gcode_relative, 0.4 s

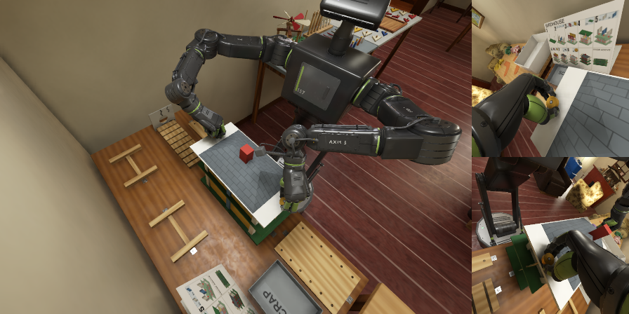R 475 -188 299, 0 -1 -100, -54 84 -1, 20, tips 13 30 124, 25 64 126, 5 65 125, -10 41 59, -21 39 54. L 508 187 299, 0 0 -100, -63 -78 0, 20, tips 16 -29 124, 24 -65 125, 5 -65 124, -10 -40 59, -21 -40 53. Base. Camera 833 248 939, -43 -38 -82, -69 72 4

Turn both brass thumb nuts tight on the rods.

T1 G91 G1 X-0.5 Y-0.1 Z-0.9 A0.3 B0.1 C-20.3 S4.4
T1 M100 (thumb) 1.0 -0.2 0.0
T1 M100 (ring) 0.1 0.1 -1.6
T1 M100 (little) -0.3 0.8 -1.1
T2 G91 G1 X0.2 Y0.7 Z0.0 A0.3 B-0.2 C-20.4 S5.1
T2 M100 (thumb) -1.3 -0.9 0.5
T2 M100 (ring) 0.1 -0.9 -0.7
T2 M100 (little) -0.4 -1.0 -1.3
